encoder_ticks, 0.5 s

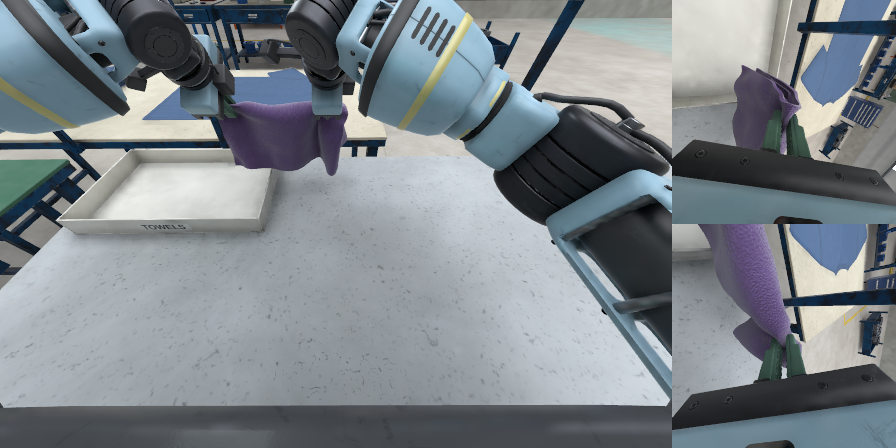R joints 123 3 -70 70 47 -88 149, 694 15 217, 67 2 -74, 74 1 67, 8. L joints 132 39 -86 89 66 -75 -37, 698 219 214, 67 0 -75, 75 0 67, 9. Torso joints 341. Base. Head 0 50. Camera 213 -1 417, 64 0 -77, 0 -100 0
3452,2085,1247,2844,2588,1046,3746,8,3555,2486,1070,3059,2794,1200,1625,9,341,0,0,2048,2047,2617

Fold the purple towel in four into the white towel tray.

3452,2084,1247,2844,2586,1046,3749,5,3555,2489,1070,3062,2792,1202,1623,5,341,0,69,2049,2047,2616
